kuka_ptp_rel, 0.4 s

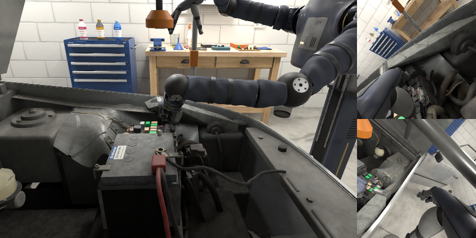R joints 101 23 -78 90 -114 91 -115, 599 -49 1135, 0 0 -100, 100 0 0, 96, tips 15 -12 123, 21 106 124, 4 106 125, -13 107 122, -28 104 102. L joints 54 18 -28 46 73 -81 -87, 660 175 819, 14 -7 -99, -3 100 -7, 15, tips 16 -27 124, 15 -69 126, 6 -45 63, -10 -44 56, -22 -42 51. Torso joints 678. Camera 674 879 1173, -5 -91 -41, -100 5 1

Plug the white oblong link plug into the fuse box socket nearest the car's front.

R: PTP_REL {A1 0.03, A2 0.10, A3 0.03, A4 0.19, A5 0.02, A6 0.05, A7 0.08}
L: PTP_REL {A1 2.13, A2 -0.97, A3 0.15, A4 -4.03, A5 0.99, A6 -2.05, A7 -1.70}
L: GRIP(0.1)
